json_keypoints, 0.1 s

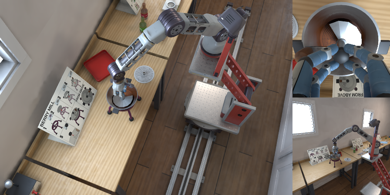R 593 505 217, 1 0 -100, -6 100 0, 10, tips 19 -13 146, 18 13 146, -18 12 146, -18 -13 146. Base. Camera 156 1130 1703, 17 -39 -91, -94 -35 -2
{"arm": {"points": [592.5, 505.0, 337.4, 594.1, 490.5, 217.4, 592.3, 520.0, 217.5], "thumb": [18.8, -12.6, 145.8], "index": [18.4, 12.9, 146.4], "middle": [-18.4, 12.4, 146.0], "ring": [-18.4, -12.7, 146.1]}, "base": [0.0, 0.0, 0.000]}

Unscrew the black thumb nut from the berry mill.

{"arm": {"points": [592.8, 504.7, 338.4, 598.5, 496.7, 218.4, 588.0, 513.8, 218.4], "thumb": [18.1, -5.6, 143.2], "index": [18.4, -0.6, 141.1], "middle": [-18.4, 1.7, 141.9], "ring": [-18.4, -1.1, 141.6]}, "base": [0.0, -0.2, 0.000]}
